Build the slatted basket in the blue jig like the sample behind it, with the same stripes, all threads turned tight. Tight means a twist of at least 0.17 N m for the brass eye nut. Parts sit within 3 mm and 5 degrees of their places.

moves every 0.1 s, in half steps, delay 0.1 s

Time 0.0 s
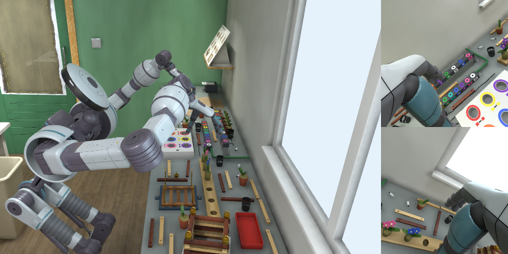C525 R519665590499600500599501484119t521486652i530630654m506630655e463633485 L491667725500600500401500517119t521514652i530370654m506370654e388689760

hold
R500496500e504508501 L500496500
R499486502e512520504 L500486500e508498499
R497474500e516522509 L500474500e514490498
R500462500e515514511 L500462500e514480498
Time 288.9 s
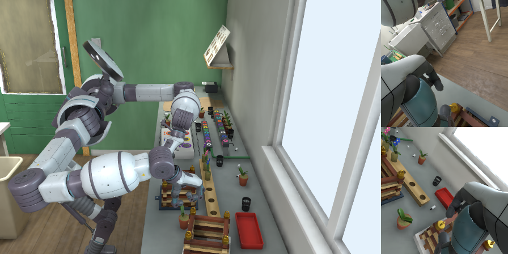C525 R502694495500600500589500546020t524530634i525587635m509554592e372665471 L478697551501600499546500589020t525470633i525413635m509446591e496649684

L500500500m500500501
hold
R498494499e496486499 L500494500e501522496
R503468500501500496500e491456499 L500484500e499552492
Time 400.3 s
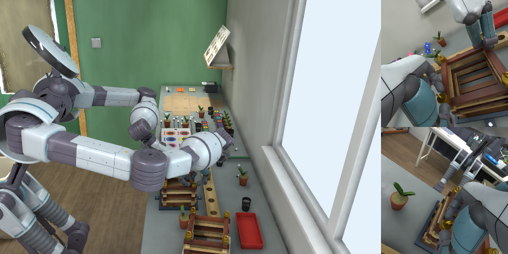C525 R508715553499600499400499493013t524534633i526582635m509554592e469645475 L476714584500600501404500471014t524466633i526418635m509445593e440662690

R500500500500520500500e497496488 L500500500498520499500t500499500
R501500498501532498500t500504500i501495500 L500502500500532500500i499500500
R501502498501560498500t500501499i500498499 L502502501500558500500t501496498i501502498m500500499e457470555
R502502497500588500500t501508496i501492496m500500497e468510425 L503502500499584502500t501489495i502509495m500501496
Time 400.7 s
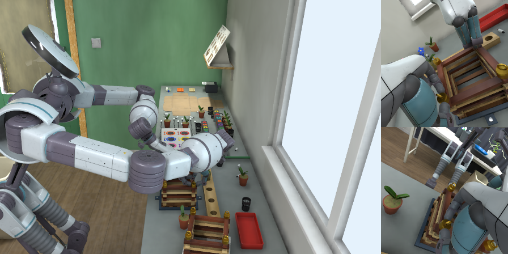C525 R509715553500600500401500512008t524537634i526578636m509554592e468645472 L477715584500600501401500490011t524465633i526421635m509445593e437660694

R501500498502602501500t502514493i502487493m500499496 L502498501499596502500t502483493i503515493
R501498498503604500500t503516493i503486493m500500496e452506403 L500498500497594500500m500500496e441458561
R502498497503600500500t502517493i503484492m500500496 L501496498497586500500t501483493i502515493m500500496
R502498497504598498500t502516494i503484493m500500496e446490408 L503498500497580500500m500500496
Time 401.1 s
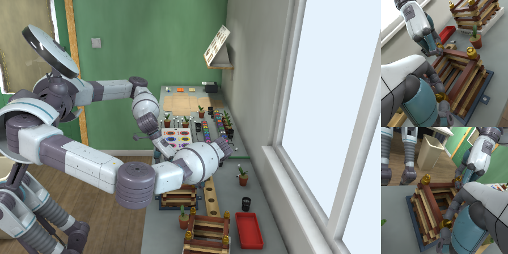C525 R509715553499600498435501576006t524539632i527577635m509554588e461647455 L477715584501600502416499554007t525462633i527423634m509446588e425652707

R502498497504594498500t502515494i502485493m500500496 L503498500496574502500m500500496
R501498498504590498500t502514494m500500496e452476427 L503498500498570503500t501484493i503515493m500500496
R500500497503582500500t502512495i502487494m500500496 L501498498499566502500t501485493i502514493m500500496e515464493
R500500497501572498500t502511495i502488494m500500496 L502498497499564502500t501486494i502513494m500500496
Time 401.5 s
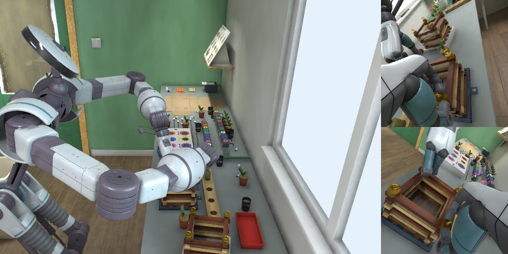C525 R509715552499600499497501600006t524539633i526577635m509554583e451643439 L477715584501600501455499589007t525462633i526423635m509446583e422645711

R500500497501566498500t502510496i502489495m500501497 L502498497500564503500m500499497
R498500499502562497500t502509496i502490495 L502498497500570503500t501487494i502512494e527534473
R498500499501560498500m500502499e484490481 L502498497500576503500i502512495m500498499e532556464
R497500500500560500500t502509497i502491496m500501499e485528484 L500500497500582503500t501488495i502511495m500499499
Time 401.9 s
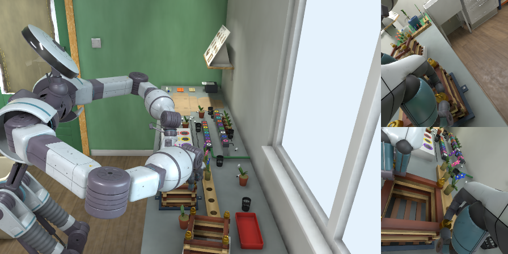C525 R509715552499600500543501590007t524538633i526577635m509555579e446636432 L477715584501600501503499600007t525462633i526423635m509445579e427645707

R497500500500564500500e487560491 L501500496502588501500
R498500499500570497500t501508497e491572499 L501498496502592501500t501489495i502510495
R498500499500580497500t502508497e498584513 L499498494502598501500t500489495
R498500499500582497500i501492496 L498498496502594501500
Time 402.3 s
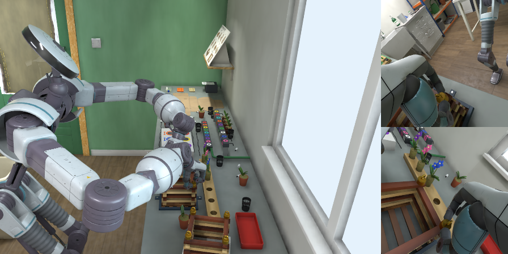C525 R509715551498600500581501559007t524538633i527577636m509556579e443646430 L477715583501600500563500578008t525462633i526423635m509444578e437652697

R498500499500570497500 L500498497504574501500
R499500502498550496500 L500498497504550501500
R499498502497526498500 L500498497503526500500
hold
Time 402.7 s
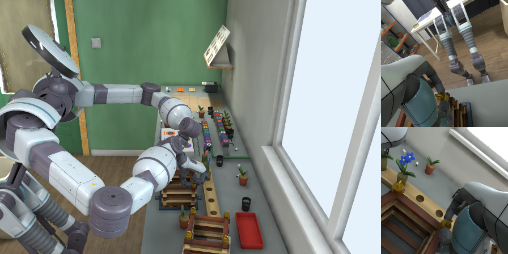C525 R509715551500600501598500518007t524538633i527576635m509556579e445656435 L476715583500600500592500539008t525462633i527423635m509444578e447653684

hold
R502500501500496500500t501507498i501493497 L501498498502494501500t500491496i502509496e502490501
R502500501500486500500t501503499i501497499 L501498498502484501500t500496499i501504499
R502498501500458500500t501500500i500501500 L503498500501456498500t500501500i499500500
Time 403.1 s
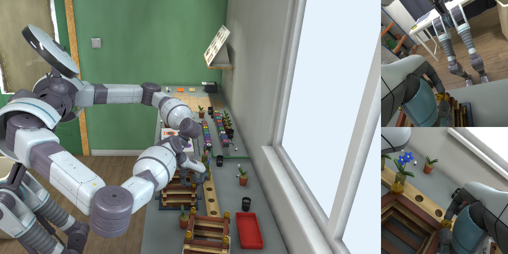C525 R509715551499600500598500519008t524538633i526576635m509556579e446656436 L476715583500600500591500541008t525462633i527423635m509444578e448652683

R503500502500430500500t500499500e478476466 L503498500501426498500i499499500e455502559
R502500501500420500500i500501500 L502498501500412500500
R502498501500424500500t500499500i500501500e490466480 L503500502498410499500t500500499i500499500e440492572
R503500500502430501500t500498500i500502500e499466492 L503500502498410499500t500502500i500498500
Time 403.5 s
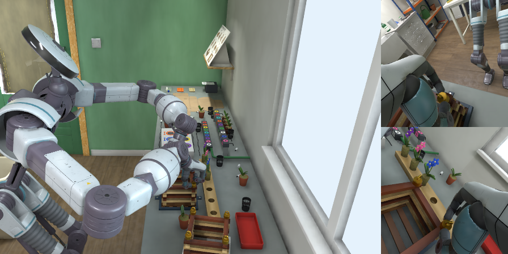C525 R509715552500600499578501563010t524536633i526578636m509556579e442652431 L477715583500600502558498582010t525464633i526422635m509444578e440652693

R503500500502434501500t499496500i499503499 L500500503498412499500t500503500i500497499
R502500501502436501500 L500500503497416498500i500497499
R500500503502434501500t500499500i500502500m500499505 L500500503497422498500t500501500i500498500m500501505e453484545
R502500501500432503500t500502500i500501500m500500507 L499498502497428498500m500500507
